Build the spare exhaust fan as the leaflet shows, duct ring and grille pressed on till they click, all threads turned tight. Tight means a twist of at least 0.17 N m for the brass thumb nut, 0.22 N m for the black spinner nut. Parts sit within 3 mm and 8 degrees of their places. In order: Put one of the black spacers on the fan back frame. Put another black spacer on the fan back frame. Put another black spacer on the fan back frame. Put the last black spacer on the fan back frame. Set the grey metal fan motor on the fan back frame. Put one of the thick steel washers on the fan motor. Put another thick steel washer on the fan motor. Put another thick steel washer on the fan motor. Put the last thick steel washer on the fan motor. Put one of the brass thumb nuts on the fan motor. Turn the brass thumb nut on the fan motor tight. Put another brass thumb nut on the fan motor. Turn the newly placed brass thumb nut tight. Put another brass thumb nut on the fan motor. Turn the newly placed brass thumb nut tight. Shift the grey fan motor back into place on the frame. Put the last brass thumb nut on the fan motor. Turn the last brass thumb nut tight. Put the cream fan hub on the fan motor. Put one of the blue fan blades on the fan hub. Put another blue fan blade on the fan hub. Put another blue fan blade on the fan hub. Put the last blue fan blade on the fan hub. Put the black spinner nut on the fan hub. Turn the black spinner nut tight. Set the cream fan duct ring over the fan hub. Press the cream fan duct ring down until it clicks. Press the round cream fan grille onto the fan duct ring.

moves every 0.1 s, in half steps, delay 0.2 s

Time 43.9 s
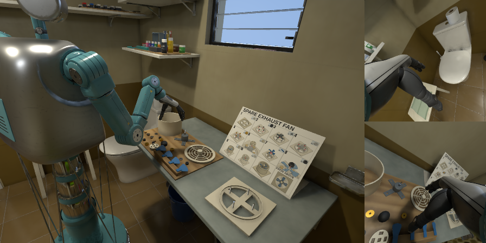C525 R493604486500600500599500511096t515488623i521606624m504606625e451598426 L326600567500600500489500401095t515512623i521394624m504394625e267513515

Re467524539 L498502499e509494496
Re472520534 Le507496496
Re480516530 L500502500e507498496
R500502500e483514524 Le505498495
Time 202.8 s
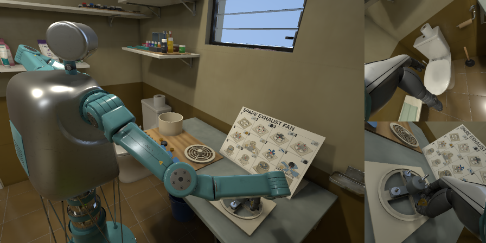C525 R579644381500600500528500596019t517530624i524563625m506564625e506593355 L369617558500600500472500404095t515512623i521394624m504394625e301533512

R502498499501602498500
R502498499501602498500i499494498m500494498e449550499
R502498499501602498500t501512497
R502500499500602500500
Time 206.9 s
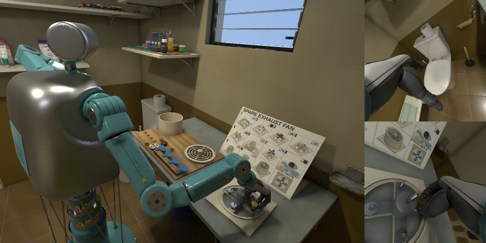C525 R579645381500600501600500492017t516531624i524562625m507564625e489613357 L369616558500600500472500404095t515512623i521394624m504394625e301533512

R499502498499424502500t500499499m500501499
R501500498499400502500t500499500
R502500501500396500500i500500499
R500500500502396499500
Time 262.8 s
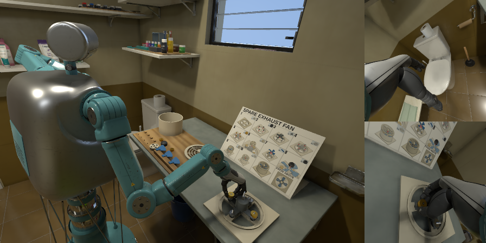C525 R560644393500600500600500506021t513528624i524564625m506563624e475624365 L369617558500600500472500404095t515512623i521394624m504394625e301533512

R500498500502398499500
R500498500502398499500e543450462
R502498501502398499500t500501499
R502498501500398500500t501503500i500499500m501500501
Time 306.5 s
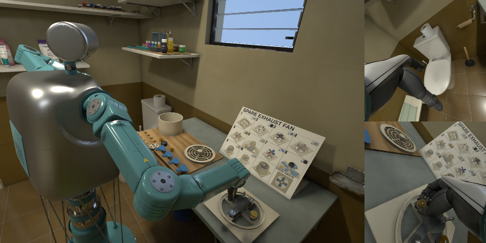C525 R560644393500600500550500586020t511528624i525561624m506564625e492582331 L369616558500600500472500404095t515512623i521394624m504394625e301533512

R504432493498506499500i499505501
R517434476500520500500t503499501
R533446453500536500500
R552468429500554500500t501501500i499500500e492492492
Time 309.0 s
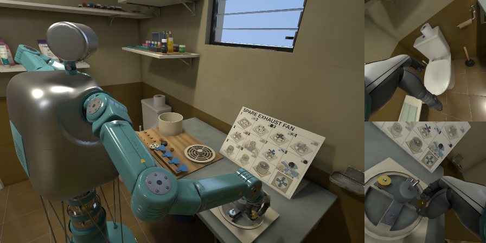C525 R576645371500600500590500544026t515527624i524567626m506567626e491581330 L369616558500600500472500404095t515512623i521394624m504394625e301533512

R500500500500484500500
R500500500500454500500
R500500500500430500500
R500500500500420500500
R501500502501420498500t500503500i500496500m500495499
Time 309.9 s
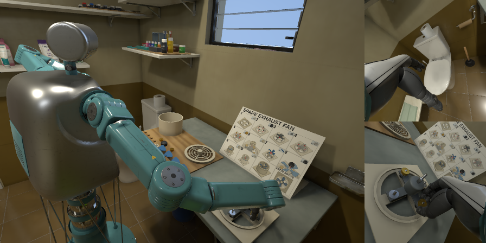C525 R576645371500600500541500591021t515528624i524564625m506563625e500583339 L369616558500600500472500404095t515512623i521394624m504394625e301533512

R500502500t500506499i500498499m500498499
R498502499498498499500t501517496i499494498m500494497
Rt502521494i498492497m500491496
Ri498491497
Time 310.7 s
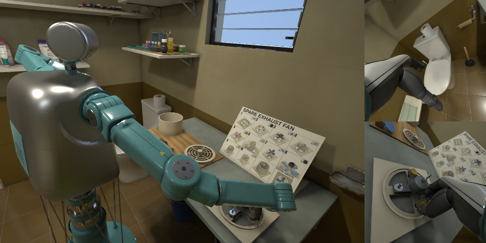C525 R575645371500600500519500598016t515530624i523562625m506560625e505583346 L369616558500600500472500404095t515512623i521394624m504394625e301533512

R502504501500554500500t504523491m500490495
R502504501500560500500t506526490i498488496m500489495
R502502501500548500500i498489496
R502502501502526499500m500487494
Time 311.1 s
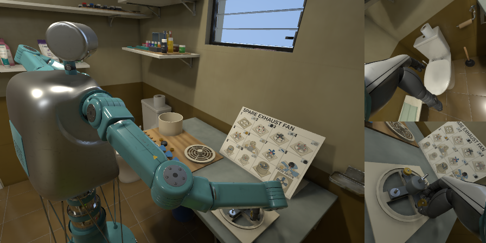C525 R575645371500600500545500589015t511530623i523560624m506561625e500583340 L369616558500600500472500404095t515512623i521394624m504394625e301533512

Rt512526491
hold
Rt513527490i498491497
R502502499500504500500
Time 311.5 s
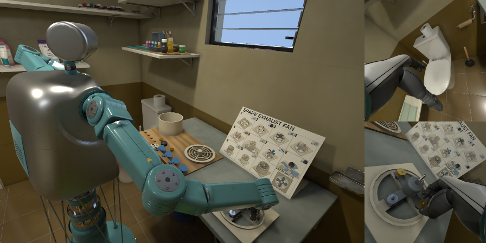C525 R575645371500600501558499581015t509530623i523559624m507561625e496583335 L369616558500600500472500404095t515512623i521394624m504394625e301533512

R502502499500524500500t514527490
R502504499498548499500
R502504499498558499500
R503502497500556500500i499492497m498485493
R505502497502538499500
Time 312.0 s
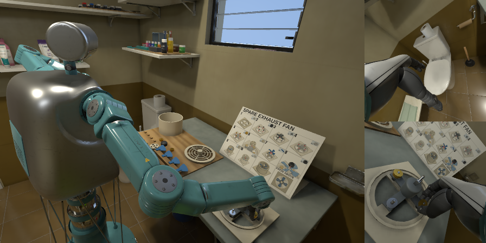C525 R575645372500600500571500571015t515530624i523558624m508562625e494582333 L369617558500600500472500404095t515512623i521394624m504394625e301533512

hold
R503502495t501523491i499495499m498481492
Rt495514494i499494498m499489496
Rt496512495i498491497m500495499
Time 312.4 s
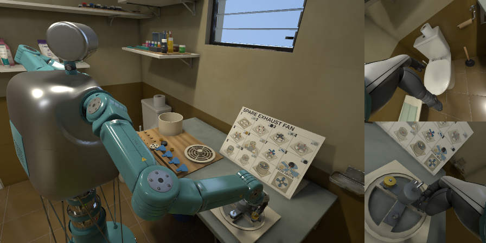C525 R576645372501600501587499550000t523543620i523554623m506558623e491580330 L369617558500600500472500404095t515512623i521394624m504394625e301533512

Rt497512495i498489496m500495499
Rt499512494i498488496
Rt499513494m499494497
Ri498487495m500494497
Rm500494497
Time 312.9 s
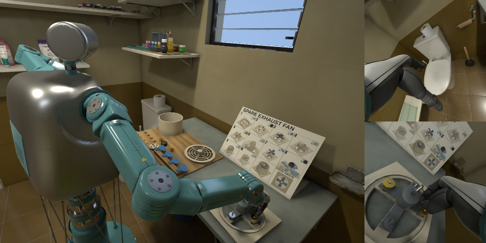C525 R576645371501600501587499550000t519548619i523556624m506549622e491580330 L369616558500600500472500404095t515512623i521394624m504394625e301533512

Rt499509496i499489496m500495498
Rt498505497i499491497m499497499
R497500497t498500500i500495499m500501501
R497498497t497490502i500503500m500508502
Rt496485504i501507501m501511503
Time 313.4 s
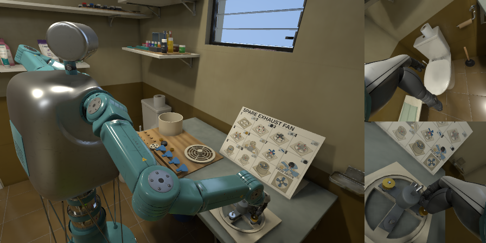C525 R576645371501600501587499550000t519547620i523556625m506549622e491580330 L369616558500600500472500404095t515512623i521394624m504394625e301533512

R499498498498500501500t496484504m500510502
R499490496t496483504
R497474495t496485504
R497444495t495487503
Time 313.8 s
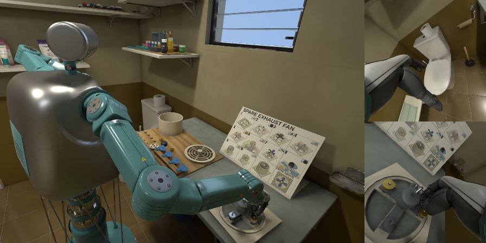C525 R576644372501600500587499550004t518541621i524561626m506559625e491580330 L369617558500600500472500404095t515512623i521394624m504394625e301533512

R499420498
R500410500t499502500i500499499
R500414500t501506499e502480494
R500436500t502507499i500499500
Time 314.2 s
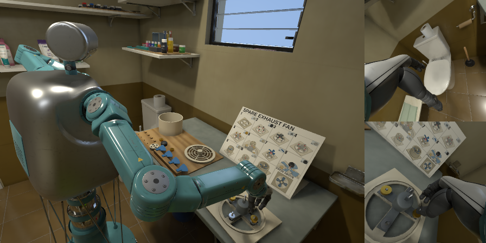C525 R576634371501600500587500550022t514525625i524562626m506561625e490579328 L369616558500600500471500404095t515512623i521394624m504394625e301533512

R502460501
R502482501
hold
hold
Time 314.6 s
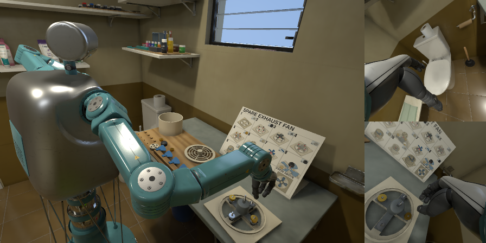C525 R576620371500600500587500550015t515532625i524561626m506561625e490576328 L369616558500600500472500404095t515512623i521394624m504394625e301533512

hold
Re499514504
Re497532510
Re498540514
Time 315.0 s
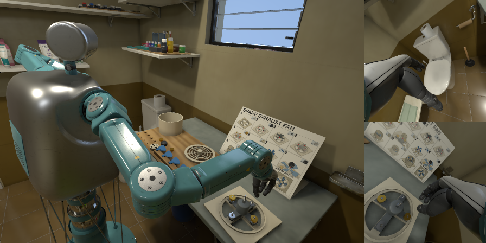C525 R576619371500600500587500550014t515532624i524561626m506561625e490576328 L369616558500600500472500404095t515512623i521394624m504394625e301533512

Re499542518
Re501544521
Re502546525
Re502546530
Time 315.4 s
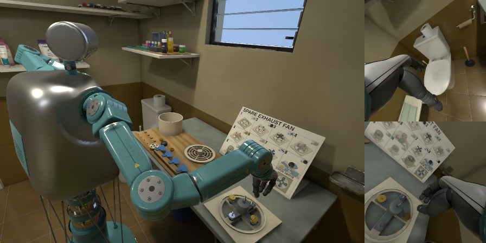C525 R576619371500600500587500550014t515532624i524561626m506561625e490583330 L369616558500600500472500404095t515512623i521394624m504394625e301533512

Re503546534
Re505544536
Re507540537
hold
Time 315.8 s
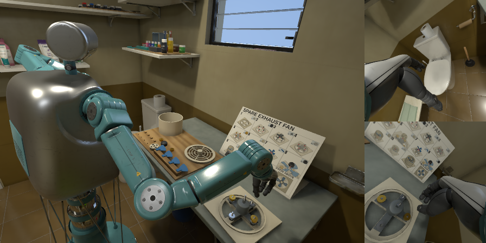C525 R576619371500600500587500550014t515532624i524561626m506561625e491593337 L369616558500600500472500404095t515512623i521394624m504394625e301533512

hold
hold
hold
hold
R490500514t500495500i500505500m500505500
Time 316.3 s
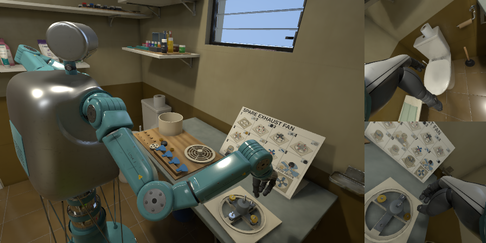C525 R576619371500600500587500550014t515532624i524561626m506561625e492598341 L369616558500600500472500404095t515512623i521394624m504394625e301533512

R477498531500496500500t500493500i500508500m500507500
R457496559500490500500t500493500
R440496583502488501500
R430496599502486501500
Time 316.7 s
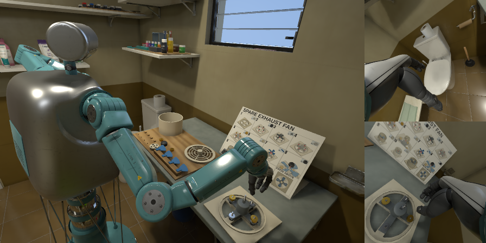C525 R572619375501600499586500551024t515527624i524567626m506567625e491599341 L369616558500600500472500404095t515512623i521394624m504394625e301533512

R427496605500484500500e493522517
R424496606499484502500
R424496608501484502500
R424498608502484501500
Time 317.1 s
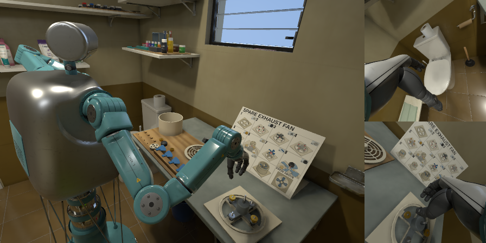C525 R558618396501600499580500560029t515525624i524569626m506568625e488603343 L369616558500600500472500404095t515512623i521394624m504394625e301533512

R425500608502482501500
R426500607501482502500
R426500607501484502500
R424502608502484501500e530512558
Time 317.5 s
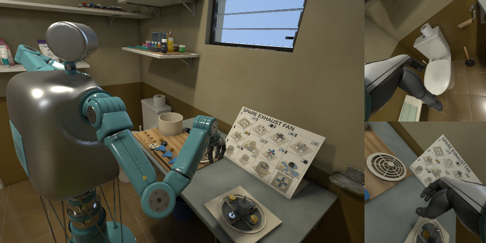C525 R541618419501600500572500569029t515525624i524569626m506568625e490605348 L369616558500600500472500404095t515512623i521394624m504394625e301533512

R424504608502484501500e527518571
R424506608502484501500e521522582
R424508606502484501500e515524591
R426514607502484501500e505526597
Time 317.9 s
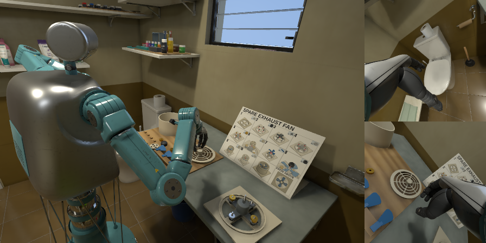C525 R525619441500600500564500577029t515525624i524569626m506568625e497607359 L369616558500600500472500404095t515512623i521394624m504394625e301533512

R426518607500482500500e495526598
R425522604500484500500
R425526604502484501500
R427532605502484501500
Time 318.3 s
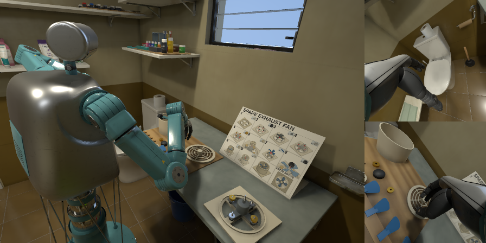C525 R509622463501600499554500584029t515525624i524569626m506568625e498613380 L369616558500600500472500404095t515512623i521394624m504394625e301533512

R427534603502484501500
R428536601502484501500
R429540601502484501500
R433542596500486500500
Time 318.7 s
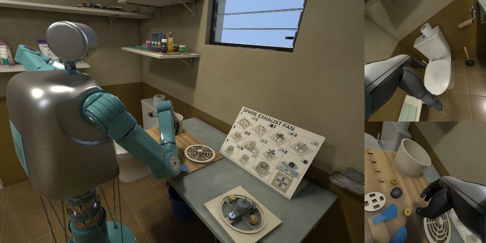C525 R494628485500600500545500589029t515525624i524569626m506568625e492616399 L369616558500600500472500404095t515512623i521394624m504394625e301533512

R437540587500486500500e483488562
R454532564502490501500e495486542
R473522540502494501500e493492525
R487512519
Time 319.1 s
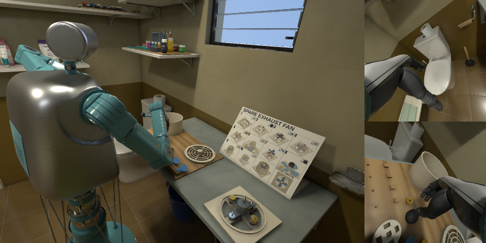C525 R480636504501600499535500594029t515525624i524569626m506568625e486616415 L369617558500600500472500404095t515512623i521394624m504394625e301533512

hold
hold
hold
hold
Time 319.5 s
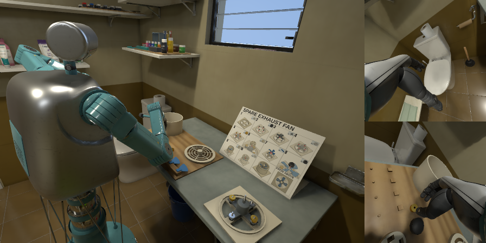C525 R477639508501600500533500594029t515525624i524569626m506568625e484615418 L369616558500600500472500404095t515512623i521394624m504394625e301533512

hold
hold
R502500499
hold
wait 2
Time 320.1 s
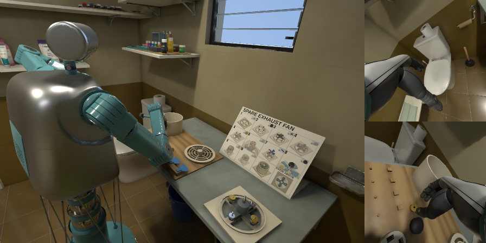C525 R477639508500600500534500594029t515525624i524569626m506568625e485615418 L369616558500600500472500404095t515512623i521394624m504394625e301533512

R500512500
R501526498
R499538496
R499542498t500504500i500496500m500498500
R500540500t500506500i500494500m500495500
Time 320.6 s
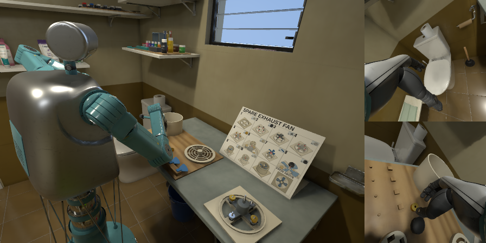C525 R477641508500600500534500594029t515525624i524569626m506568625e484616417 L369616558500600500472500404095t515512623i521394624m504394625e301533512

R500532500t500506500i500494500
R500518500t500505500i500494500m500495500
Rt500499500i500499500m500495500
Rm500495500
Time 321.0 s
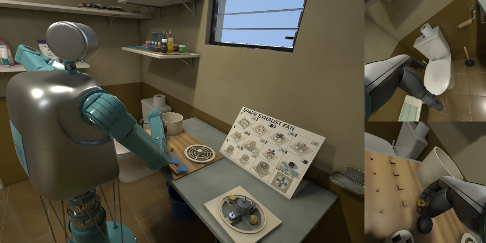C525 R477649507500600500534500594020t515529625i524564626m506564625e483618415 L369616558500600500472500404095t515512623i521394624m504394625e301533512

Rt501506498i499496498m500499499
Rt501513497i499493498m500499499
hold
Rm500498499
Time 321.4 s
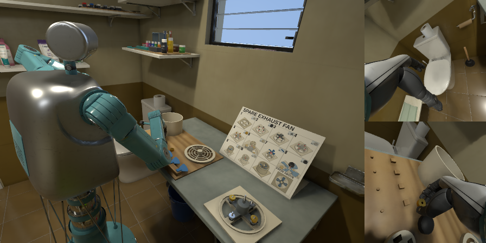C525 R477650507500600500534500594019t515528625i524563626m506561625e482618415 L369616558500600500472500404095t515512623i521394624m504394625e301533512

R500492500
R500474500m500497498
R512458487502504501500i498492498
R531452463500512500500t502510497
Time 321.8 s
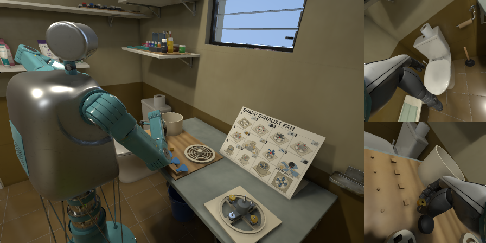C525 R477649507500600500534500594017t514531624i525563626m506562625e483618415 L369616558500600500472500404095t515512623i521394624m504394625e301533512

R552458435500524500500
R570472415499532502500t502511497m500496499
R580484403500536500500t502513497e531502421
R583490398498536499500t502513496i499491497
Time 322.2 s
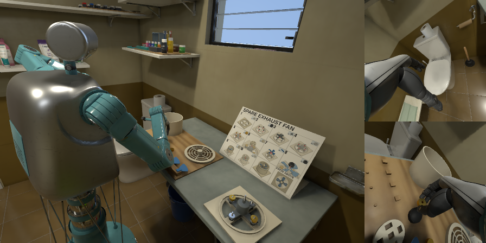C525 R483640500500600501542499591017t515531624i524563626m506562624e486617410 L369616558500600500472500404095t515512623i521394624m504394625e301533512

R586492397498536499500
R585494399498538499500
R585494399498538499500
R583496398500538500500
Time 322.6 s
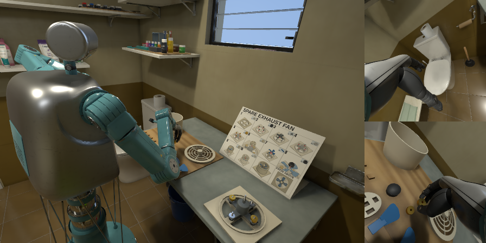C525 R500637480500600501563499577016t515531624i524563626m506562625e492618393 L369616558500600500472500404095t515512623i521394624m504394625e301533512

R583498398500538500500
R583498398498538499500
R583498398498536499500e509472426
R583500398498536499500e507470427
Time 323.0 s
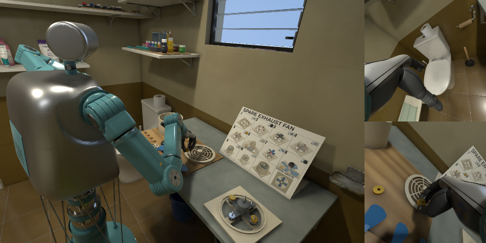C525 R518636458500600501582499557016t515531624i525563626m506562625e494615375 L369616558500600500472500404095t515512623i521394624m504394625e301533512

R585500399498536499500e501470436
R583500400500538500500e495472443
R583502400500538500500
R583502400498536499500
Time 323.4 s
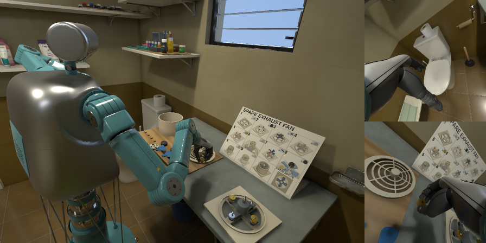C525 R536636437500600500594500534016t515531624i525563626m506562625e495609360 L369616558500600500471500404095t515512623i521394624m504394625e301533512

R583504398498536499500
R583504398499536498500
R583506398499538498500
R583506400498538499500
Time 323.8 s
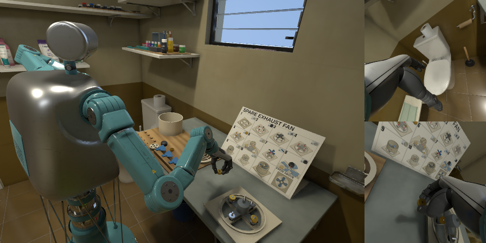C525 R554637416499600500600501507016t515531624i525563626m506562625e494604351 L369616558500600500472500404095t515512623i521394624m504394625e301533512

R576506409498534499500
R564504422499528498500
R547504442501522498500
R531502463500514500500e510490501
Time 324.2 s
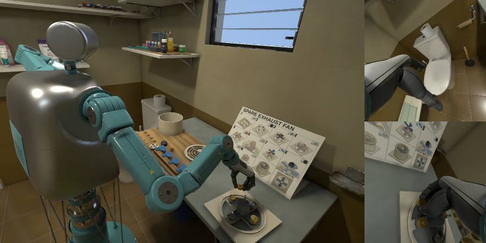C525 R571638395499600500598501481016t515531624i525563626m506562625e495602349 L369616558500600500472500404095t515512623i521394624m504394625e301533512

R518500480498508499500e509490498
R509500490
R505502495
R502500499
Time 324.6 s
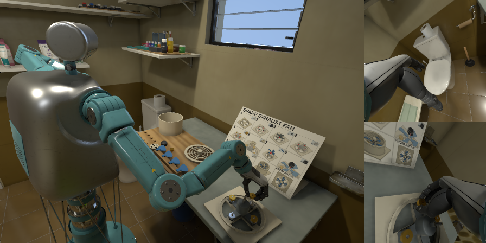C525 R578638386500600500595500470016t515531624i525563626m506562625e497600349 L369617558500600500472500404095t515512623i521394624m504394625e301533512

hold
hold
hold
R499502498
R497506495t503513496i498491497
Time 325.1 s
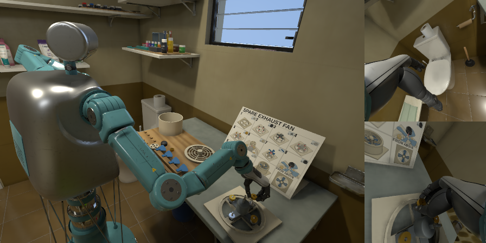C525 R579638385500600500595500469016t515531624i525563626m506562625e497600349 L369616558500600500472500404095t515512623i521394624m504394625e301533512

R495506495
R497506495501502498500
R499506498
R498506499500500500500
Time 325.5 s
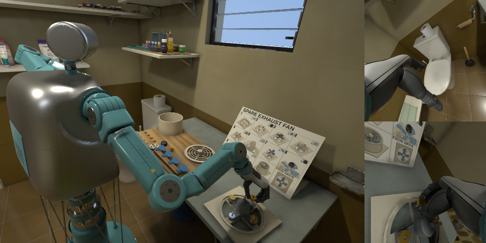C525 R578639385500600500595500469016t515531624i524563626m506562625e496600349 L369616558500600500472500404095t515512623i521394624m504394625e301533512

R500506500
R500508500
hold
hold
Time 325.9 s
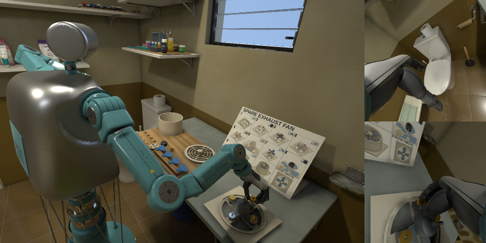C525 R578641384501600500595499469016t515531624i524563626m506562625e496601349 L369616558500600500472500404095t515512623i521394624m504394625e301533512

hold
R500504500500476500500
R501508498500454500500
R501508498500444500500
